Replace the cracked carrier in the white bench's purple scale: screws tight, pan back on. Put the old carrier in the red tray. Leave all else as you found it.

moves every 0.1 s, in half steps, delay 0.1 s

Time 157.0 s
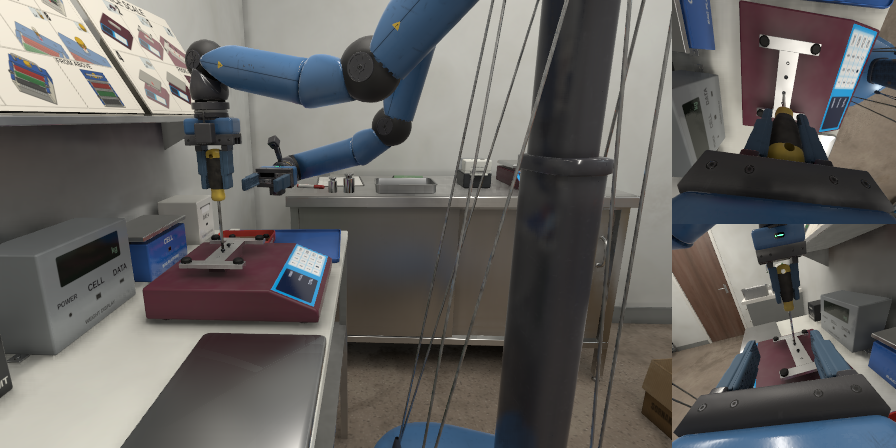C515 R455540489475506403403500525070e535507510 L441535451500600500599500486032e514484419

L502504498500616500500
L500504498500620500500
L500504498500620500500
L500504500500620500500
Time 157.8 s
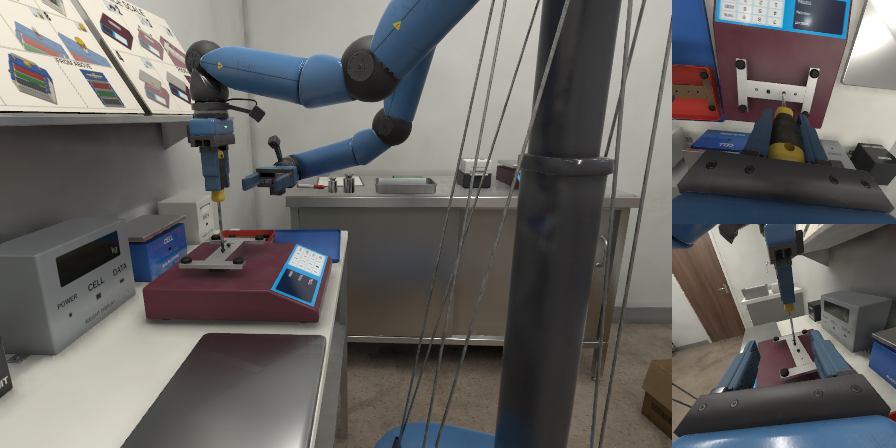C515 R455540489475506403403499525070e535507510 L441535451500600500464500407032e514484419

L500504500500620500500
L500504500500620500500
L500504500500620500500
L500504500502612500500
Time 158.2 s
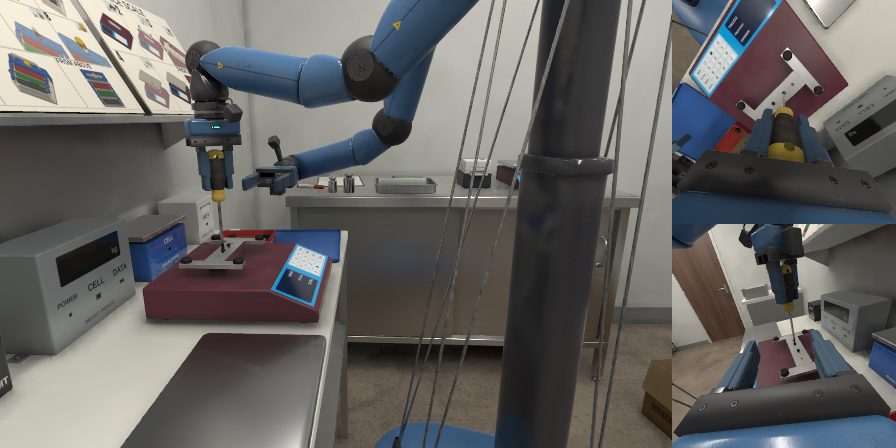C515 R455540489475506403403499525070e535507510 L441535451500600499408500460032e514484419

L500504500502570500500
hold
L500504500500506500500
R500500500
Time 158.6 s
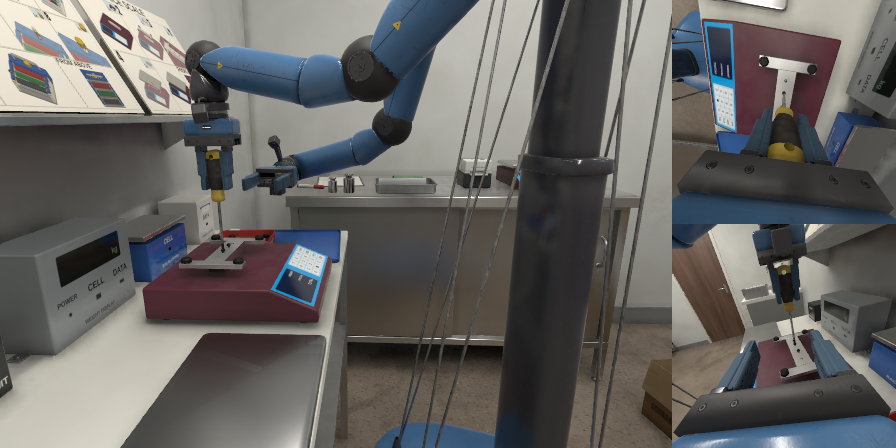C515 R455540489475506403403499525070e535507510 L441535451500600500401500511032e514484419

hold
hold
L500498500
L500492500500492500500
L500490500500450500500
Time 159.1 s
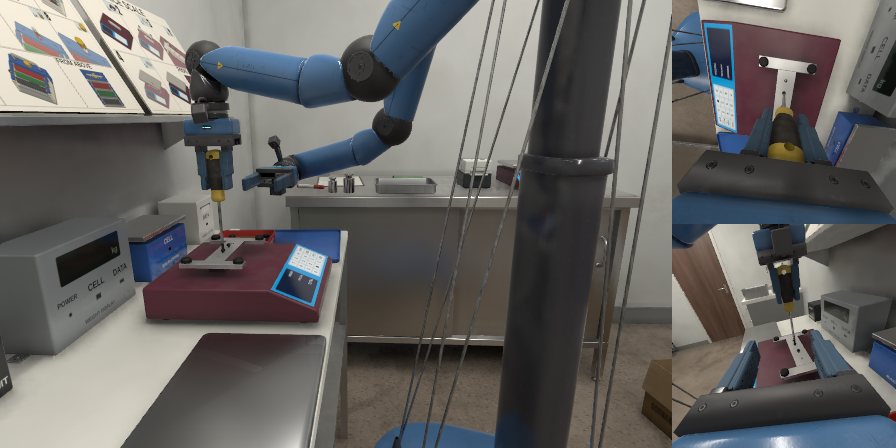C515 R455540489475506403403500525070e535507510 L441535451500600500401500512032e514484419

L500494500500406502500
L502498500500386502500
L502498500500384500500
L502498500500384500500
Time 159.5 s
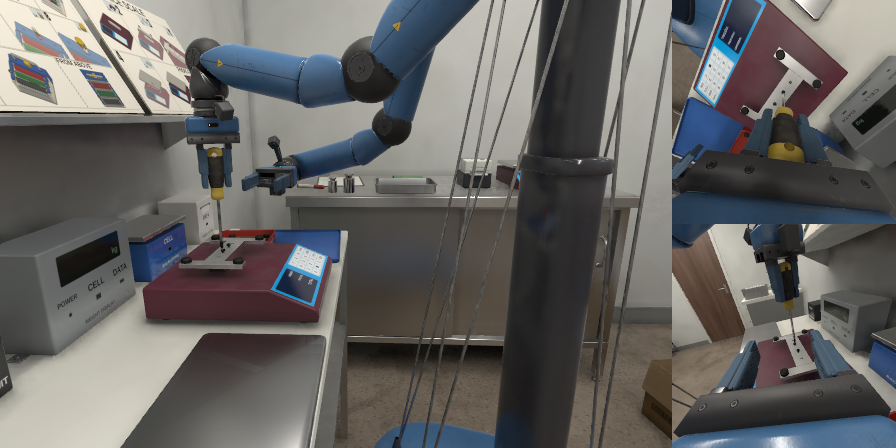C515 R455540489475506403403500525070e535507510 L441534451500600500411499454032e514484419

L502498500500382500500
L502500500500382500500
L500500500500382500500
L500498502500382500500
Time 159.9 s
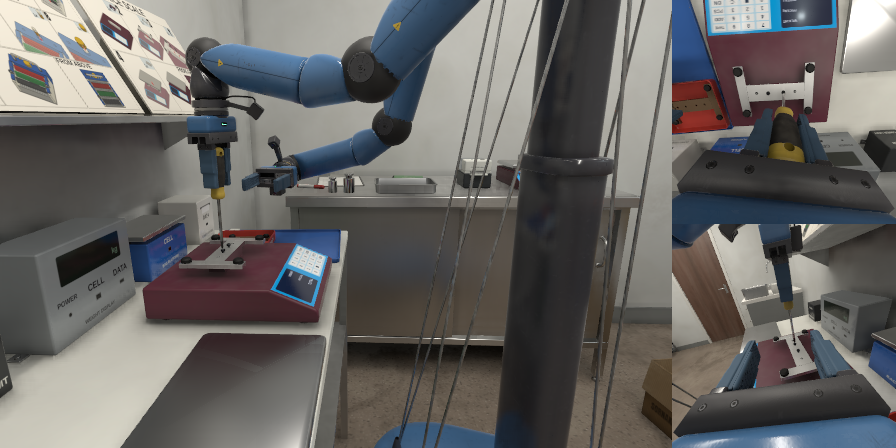C515 R455540489475506403403500525070e535507510 L441534451500600499480499402032e514484419

L500498502500382502500
L502498500500382502500
L502500500500382500500
L500500500500382500500
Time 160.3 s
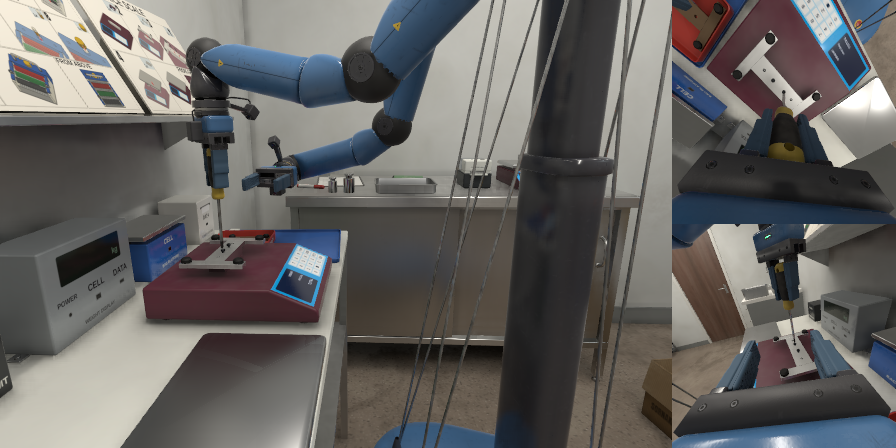C515 R455540489475506403403500525070e535507510 L442534451500600499564500423032e514484419

L500500500500390502500
L500506500500432502500
L500512500500484500500
L502508500500546500500
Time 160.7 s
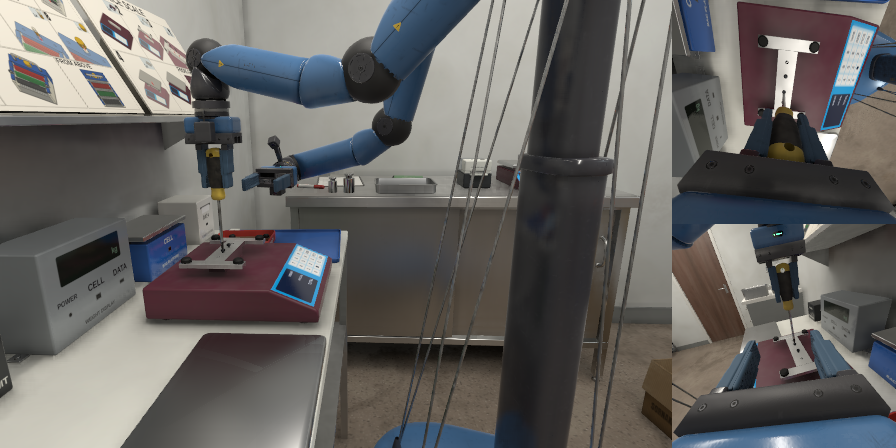C515 R455540489475506403403500525070e535507510 L441535451500600500599500487032e514485419

L502504498500596500500
L500504498500616500500
L500504498500618498500
L500504498498620500500
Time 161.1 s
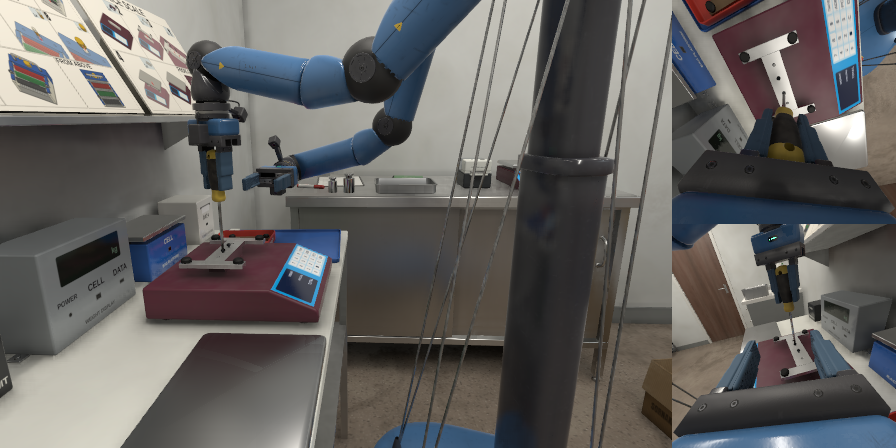C515 R455540489475505403403499525070e535507510 L442535451500600500576500435032e514485419

L500504498498620500500
L500504498500620500500
L500504498500620500500
L500504498500620500500
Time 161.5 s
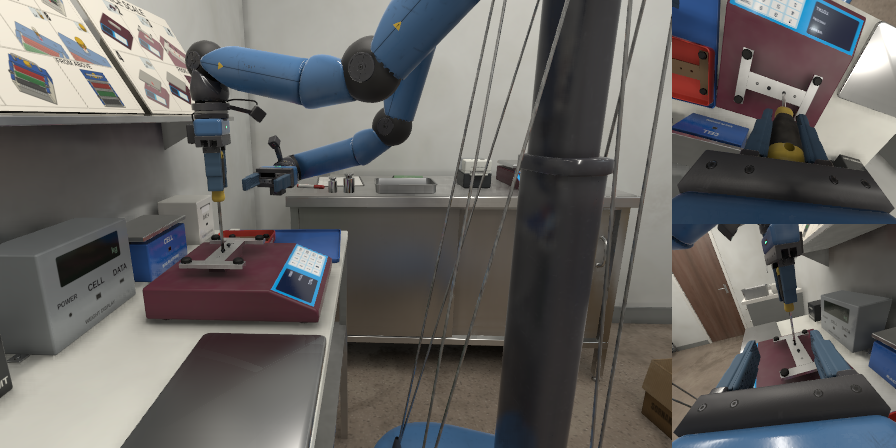C515 R455540489475505403403499525070e535507510 L441535451500600500497500400032e514484419

L500504500500620500500
L500504500500620500500
L500504500500620500500
L500504500500620500500
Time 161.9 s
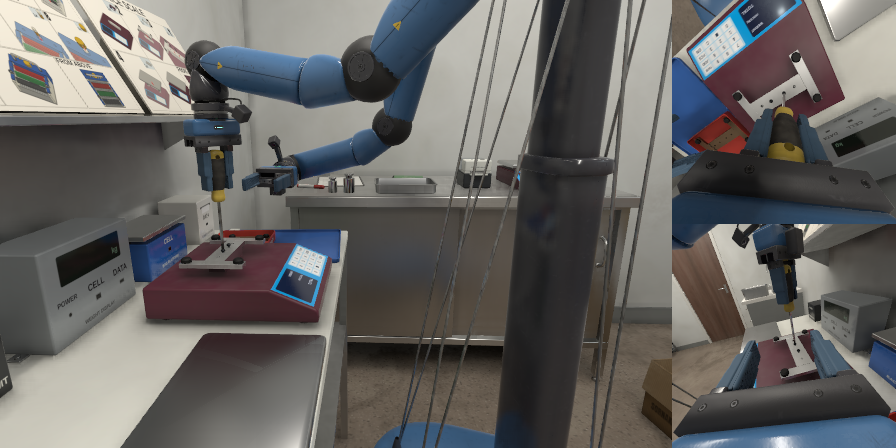C515 R455540489475506403403499525070e535507510 L441536451500600500420500440032e514484419

L500504500500612500500
L500498500500570500500
L500492500500518500500
L500490500500456500500
